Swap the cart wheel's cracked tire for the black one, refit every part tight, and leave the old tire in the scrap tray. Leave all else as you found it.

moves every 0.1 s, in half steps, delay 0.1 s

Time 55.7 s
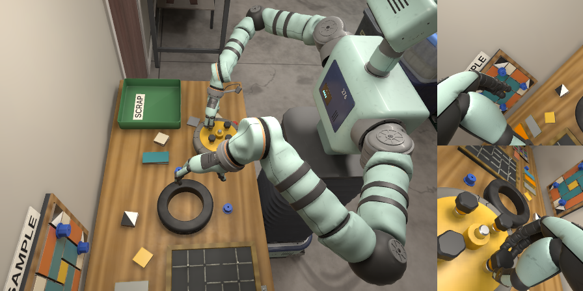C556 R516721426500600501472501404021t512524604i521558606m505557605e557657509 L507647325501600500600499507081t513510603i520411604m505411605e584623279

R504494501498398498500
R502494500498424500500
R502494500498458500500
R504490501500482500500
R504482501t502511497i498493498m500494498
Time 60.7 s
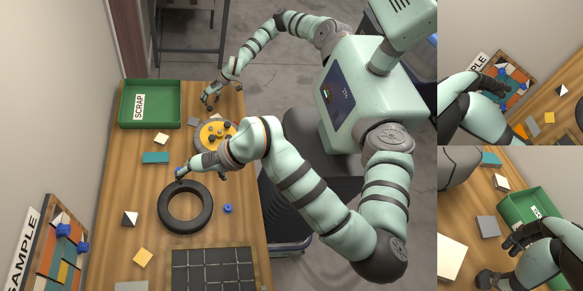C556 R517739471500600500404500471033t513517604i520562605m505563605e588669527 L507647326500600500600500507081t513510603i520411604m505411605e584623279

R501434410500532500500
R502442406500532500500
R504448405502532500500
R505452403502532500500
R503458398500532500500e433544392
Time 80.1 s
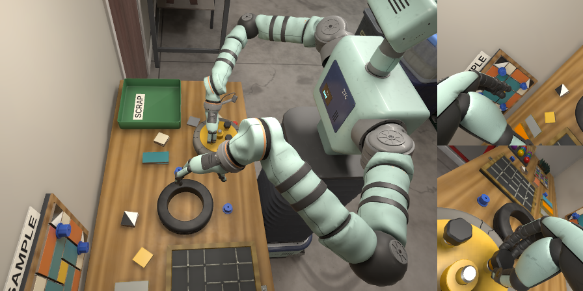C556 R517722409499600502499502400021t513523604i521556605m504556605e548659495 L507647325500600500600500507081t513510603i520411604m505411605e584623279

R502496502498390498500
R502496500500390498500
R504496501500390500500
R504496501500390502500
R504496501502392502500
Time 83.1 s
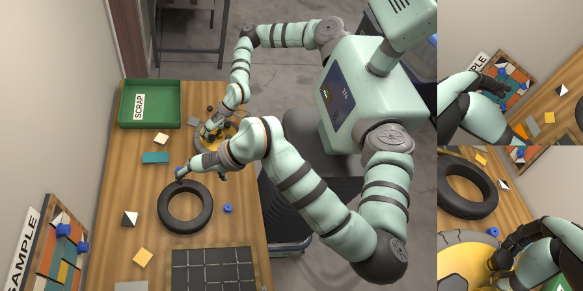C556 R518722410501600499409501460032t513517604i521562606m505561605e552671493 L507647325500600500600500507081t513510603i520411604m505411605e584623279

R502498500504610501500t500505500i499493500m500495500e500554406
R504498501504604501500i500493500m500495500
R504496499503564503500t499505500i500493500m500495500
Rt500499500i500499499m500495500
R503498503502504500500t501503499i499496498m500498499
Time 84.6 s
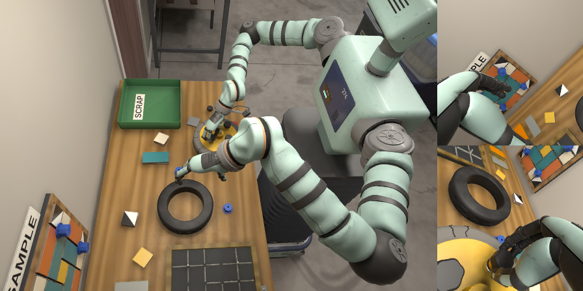C556 R518722409500600501435501424021t513523604i521556606m505556605e551665498 L507647325500600500600500507081t513510603i520411604m505411605e584623279

R501498504498404500500
R501498504498402500500
R502496502498396498500
R502496500498390498500
R502498500498390498500
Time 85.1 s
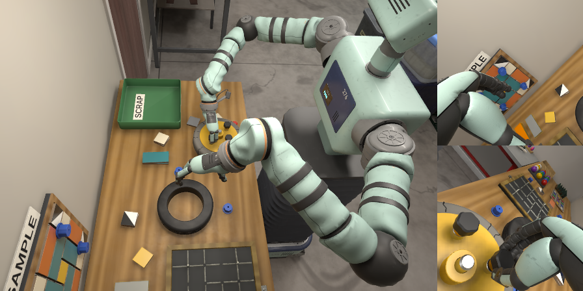C556 R517722409500600501525501403021t512523604i521556606m505556605e546659491 L507647325500600500600500507081t513510603i520411604m505411605e584623279

R504496501500390500500
R504496501500392502500
R504496501500392500500
R503496503502390500500
R503496503502390502500e497484409
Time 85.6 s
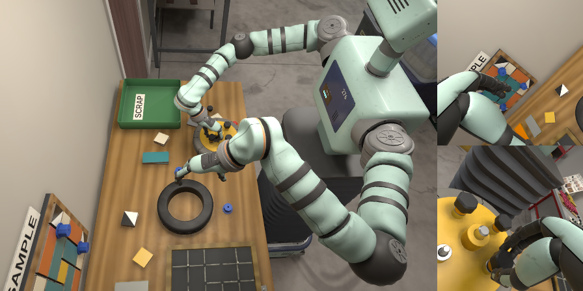C556 R517722409501600499596499473021t513522605i521556606m505556605e540661466 L507647325500600500600500507081t513510603i520411604m505411605e584623279

R503496503502392502500
R503496503502418502500t501507499i499495499m500497499
R503496503502462502500t499500500i500500501m500501500
Rt499499500i500501500
Rt499499500i500501500m500502500
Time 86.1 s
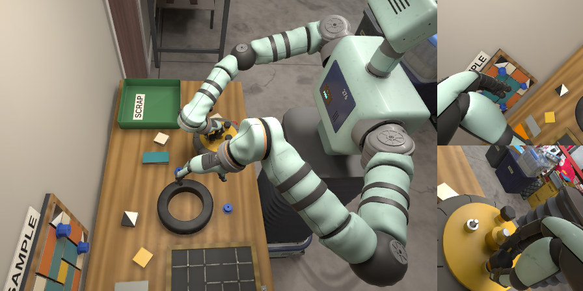C556 R518721409500600500587500550023t514521605i521557606m505556605e540658451 L507647325500600500600500507081t513510603i520411604m505411605e584623279

Rt499498500i500502499m500502500
Rt500498500i500503500m500503500
Rt500496500i500504500m500504500
Rt500498500i499503500
hold
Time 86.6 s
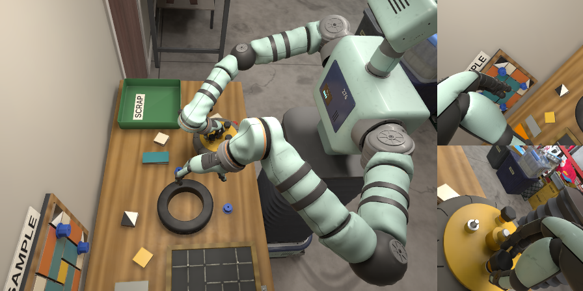C556 R518721409500600500587500550029t513518605i521560606m505560605e540658451 L507647325500600500600500507081t513510603i520411604m505411605e584623279

hold
R502498502500530500500
R502498502500574500500
R501498504500600500500
R501498504500608500500
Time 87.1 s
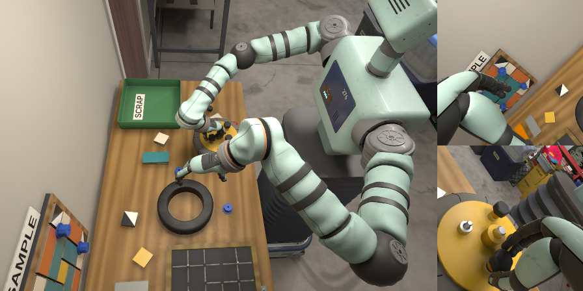C556 R518722409500600501597500525032t513517605i520562606m505562605e540659454 L507647325500600500600500507081t513510603i520411604m505411605e584623279

R501498504498610500500e505508591
R503496505498610500500
R503496505498610500500
R502496502500610502500
R502496502500610502500
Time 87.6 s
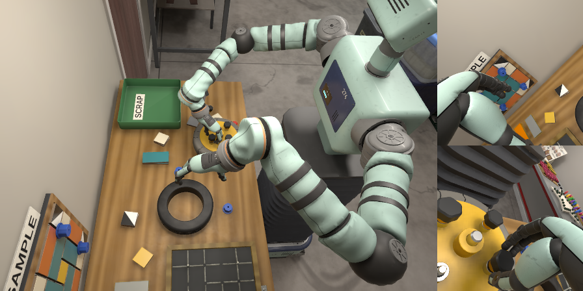C556 R517722409500600501570501429032t513517605i520562606m505562605e542661479 L507647325500600500600500507081t513510603i520411604m505411605e584623279

R502498502498610502500e523476574
R503498505498604502500
R505496503498596500500
R508496500498592500500e517514524
R507498497498598500500e526560514
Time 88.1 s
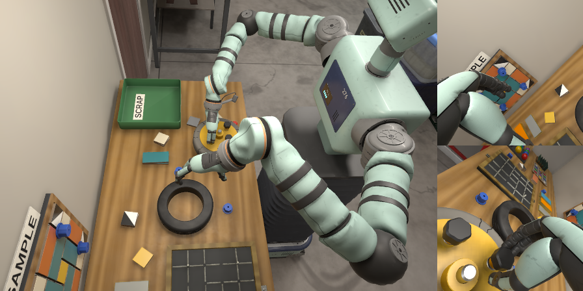C556 R517722410500600502478502403032t513517605i520562606m505562605e547654496 L507647325500600500600500507081t513510603i520411604m505411605e584623279

R502496500500608502500
R500496500499612504500
R500496500499612504500
R502496500502610502500
R502498500502610500500t500506500i500495500m500496500
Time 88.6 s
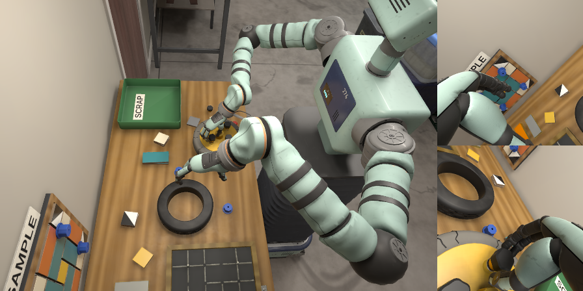C556 R518722410501600499406501466032t513517605i520562606m505562605e551670492 L507647325500600500600500507081t513510603i520411604m505411605e584623279

R502498500502608500500t500507500i500493500m500495500e497550407
R504496501503592503500t500507500i500493500m500495500
R504496501503550503500t500501500i500498500m500495500
Ri500499499m500494500
Rt501507498i499494498m500498498
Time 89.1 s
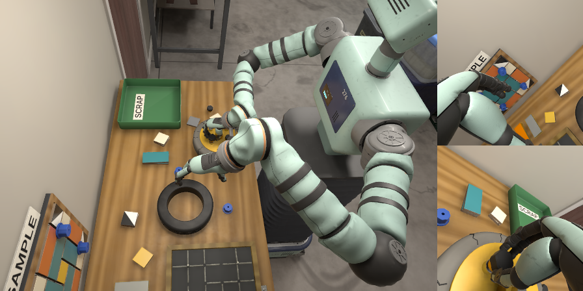C556 R518721409500600499412500548023t512521605i520557606m505557606e551681473 L507647325500600500600499507081t513510603i520411604m505411605e584623279

R503498503502488500500t502513497i499492498m500496498
R503498503500446498500t502513497
R502498502500408498500e497462579
R502498502500392500500t501513496i499491498m500495498
R502496502498390500500t501514496
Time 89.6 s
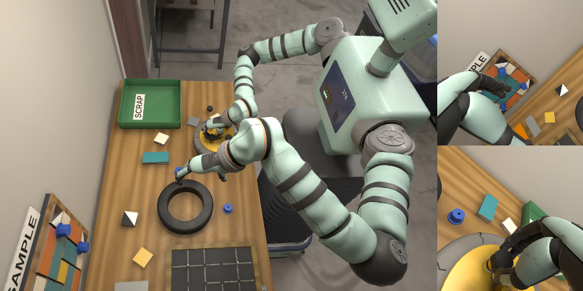C556 R518722409501600500401501513021t513522605i520557606m505556605e550678481 L507647325500600500600500507081t513510603i520411604m505411605e584623279

R502498502498390500500t501515496i498490498m500494498
R504498501498388500500
R504498501500388498500
R504498501498392498500i499489497e474416505
R502496502498400498500
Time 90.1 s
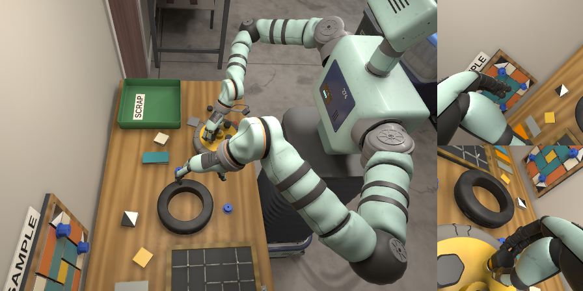C556 R518722410500600501440501420021t512524604i520557606m505557605e550662498 L507647325500600500600500507081t513510603i520411604m505411605e584623279

R500496502498408500500
R502496502498404500500
R502496500498396498500
R502496500498390498500
R504496501498390500500
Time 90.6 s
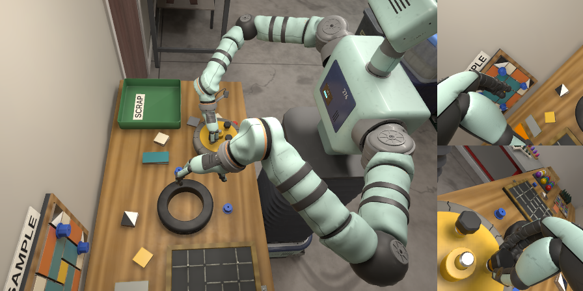C556 R517722409500600501530501405021t512523605i521557606m505557605e545658490 L507647325500600500600500507081t513510603i520411604m505411605e584623279

R504496501500390500500
R504496501502390500500
R506496501502392502500
R506496501500392502500
R503496503502390500500e500486412
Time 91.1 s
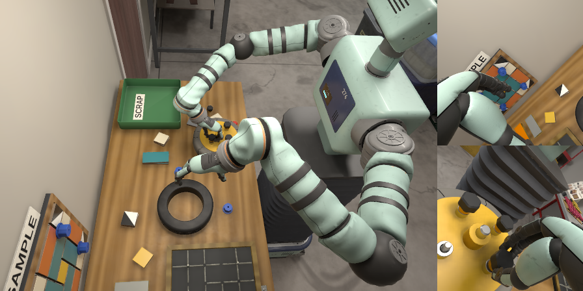C556 R517722409500600500598500479021t512523605i521556606m505556605e540659464 L507647325500600500600499507081t513510603i520411604m505411605e584623279

R503496503502394502500t502513497i498492498m500495498
R503496503502430502500t500506499i499497499m500498499
Rt499500500i500501500m500501500
R503496505502496500500t499499500
Rt499498500i500501500m500502500
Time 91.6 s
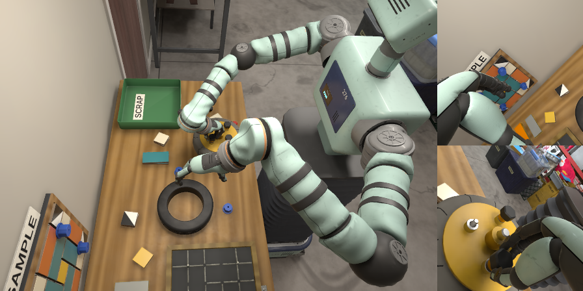C556 R518721409500600500587500550023t513522605i521557606m505556605e540658450 L507647325500600500600500507081t513510603i520411604m505411605e584623279

R502498502500536502500t500498500i500502500m500503500
R502498502500582502500t500496500i500505500m500505500
R501496504500604500500
R501496506500608500500i499502500m500502500
R501498506500610500500t500499499i499500499e505506591
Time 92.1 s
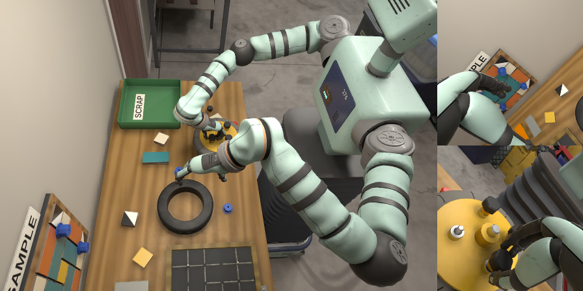C556 R517721409500600500600500502032t512517605i521562606m505562605e539658458 L507647325500600500600500507081t513510603i520411604m505411605e584623279

R503498505498610500500t500500499
R503498503498610500500
R502498502500610500500e526496596
R501498504500610502500
R503498505500610502500
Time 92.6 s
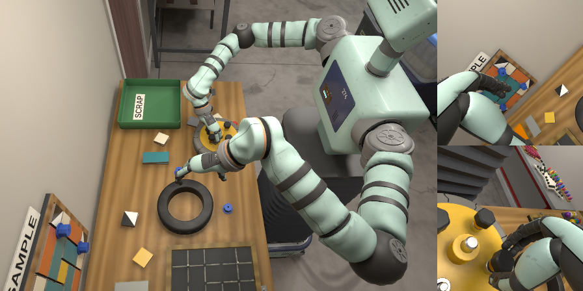C556 R517721409500600502552501414032t512517604i520562605m505562605e543659485 L507647325500600500600500507081t513510603i520411604m505411605e584623279

R503498503498602502500
R504496501496590501500
R506496499498584500500e512510519
R508498500498592500500
R502498500500602502500
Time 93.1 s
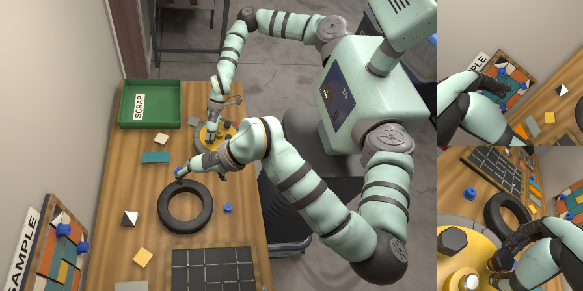C556 R518722410501600501462502407033t512517604i520562605m505562605e547654497 L507647325500600500600500507081t513510603i520411604m505411605e584623279

R500494502500608502500
R500494502500610502500
R502496500502610502500
R502498498502610502500t500503500i500497500m500496500
R502498498502610502500t500504500i500496500m500495500
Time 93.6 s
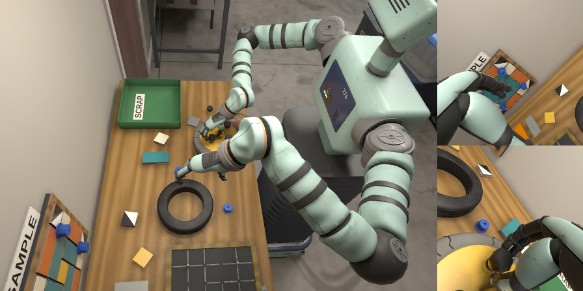C556 R518721410501600499401501483033t512517604i520562605m505562605e549669489 L507647325500600500600500507081t513510603i520411604m505411605e584623279

R502498500504598501500t500504500i500496500m500495500e494530413
R504498501504556501500t500504500i500496500m500494500
Rt500504500i500496500m500494500
Rt501500500i499500500m500498499
Rt501506499i499498500m500497498
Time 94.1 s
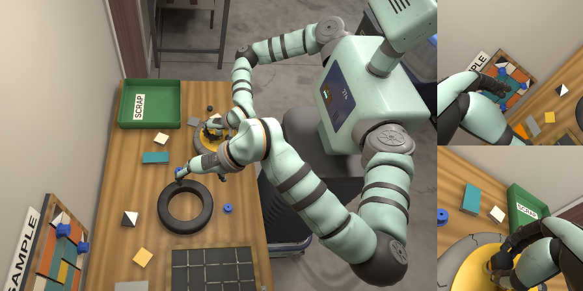C556 R518721409500600499412500548023t512521604i520557605m505556606e548676473 L507647325500600500600499507081t513510603i520411604m505411605e584623279

Rt501511497i499496499m500495497
Rt501513496i499494498m500494497
Rt501513497i499492498m499492498
hold
hold
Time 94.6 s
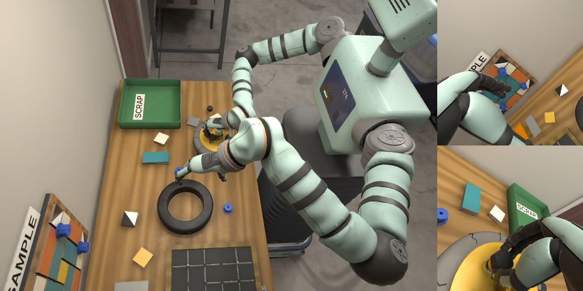C556 R518721409500600500412500548021t513522604i520557605m505556605e548676473 L507647325500600500600500507081t513510603i520411604m505411605e584623279

R502496500t501510498i499494499m500494498
Rt500509498i500495499m500495498
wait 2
R504496501500454500500t501510498
R503496503500408500500m500494498
R503496503498392500500t501511497i499494498
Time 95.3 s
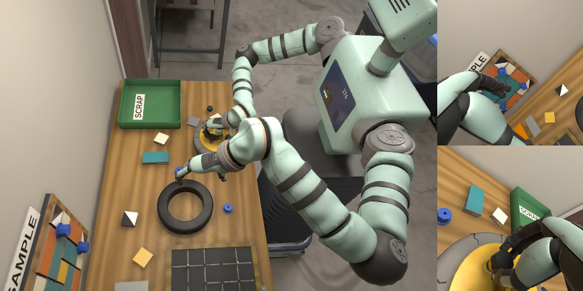C556 R518721409500600500406500535021t512522604i520557605m505556606e548676476 L507647325500600500600500507081t513510603i520411604m505411605e584623279

R502496502498390500500t501512497i499493498m500492497e505448583
R502496502500390500500t501514496i499492498
R502494500500394500500
R502494500498410498500
R502494502498430498500
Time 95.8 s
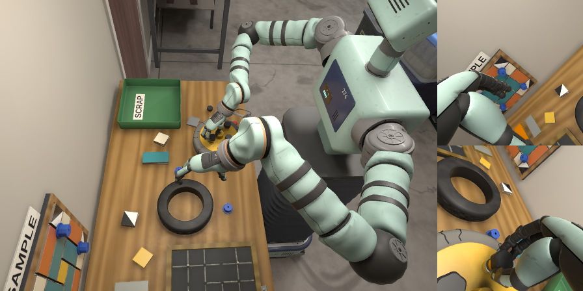C556 R518721409500600501422500438021t513523604i521556605m505556606e550664496 L507647325500600500600500507081t513510603i520411604m505411605e584623279

R502488502498460500500
R502482500
R502476502
R502470502
R502474500
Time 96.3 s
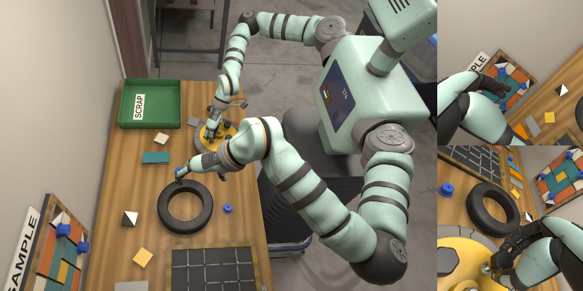C556 R517718409500600500447500415021t512523604i521556605m505555605e549656498 L507647325500600500600500507081t513510603i520411604m505411605e584623279

R502482500
Rt500509498i498495499m501494498
R502494500
hold
Rm500495498
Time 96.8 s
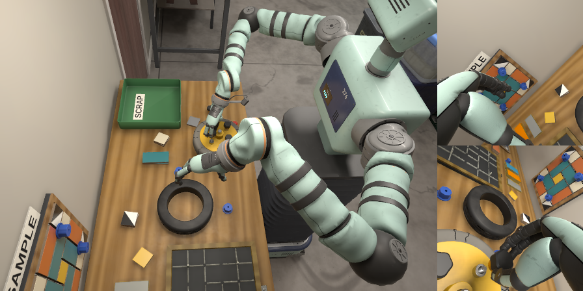C556 R517714409500600500446500416021t512522604i520556605m505556606e548653499 L507647325500600500600500507081t513510603i520411604m505411605e584623279

R503496503
R500488508500506500500
R499482516500512500500
R494484540500524500500
R486492566500536500500
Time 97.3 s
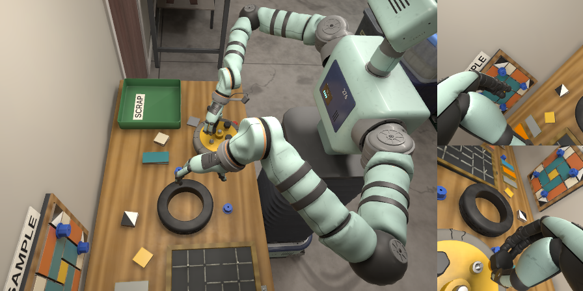C556 R517712412500600500441500420022t512522604i520556605m505556605e549652500 L507647325500600500600500507081t513510603i520411604m505411605e584623279

R481504586500544500500
R480516594500548500500
R477524595500550500500
R477530595502550502500t500511497i499494498m500494498
R478534591502550502500t501513497i499493498
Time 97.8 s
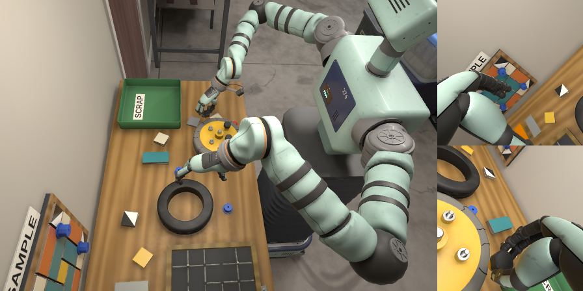C556 R511716436501600499412500453022t512522604i520556605m505556605e559653513 L507647325500600500600500507081t513510603i520411604m505411605e584623279

R481538590500550500500t501513496m500493498e528512522
R481544588502552500500e521514515
R480548586502552500500
R480552582502550500500
R483558578502550500500
